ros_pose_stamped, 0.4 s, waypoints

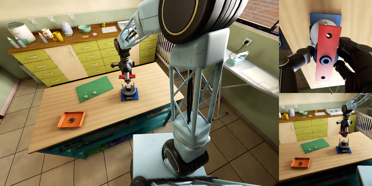R 600 276 221, 0 0 -100, 100 8 0, 48, tips 0 -37 175, 30 17 178, 0 35 178, -30 17 178. Camera 15 201 784, 61 -2 -79, -4 -100 0
pose: {position: {x: 0.6001, y: 0.2757, z: 0.2209}, orientation: {x: 0.678, y: 0.735, z: 0.001, w: 0.002}}
gripper: {position: 0.0481}
thumb: {thumb_x: 0.0000, thumb_y: -0.0365, thumb_z: 0.1752}
index: {index_x: 0.0303, index_y: 0.0165, index_z: 0.1777}
middle: {middle_x: 0.0000, middle_y: 0.0349, middle_z: 0.1778}
ring: {ring_x: -0.0303, ring_y: 0.0172, ring_z: 0.1781}

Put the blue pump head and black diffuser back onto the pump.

pose: {position: {x: 0.5988, y: 0.2762, z: 0.2018}, orientation: {x: 0.659, y: 0.752, z: 0.001, w: 0.002}}
gripper: {position: 0.0332}
thumb: {thumb_x: 0.0000, thumb_y: -0.0138, thumb_z: 0.1683}
index: {index_x: 0.0303, index_y: 0.0047, index_z: 0.1729}
middle: {middle_x: 0.0000, middle_y: 0.0231, middle_z: 0.1749}
ring: {ring_x: -0.0303, ring_y: 0.0046, ring_z: 0.1732}
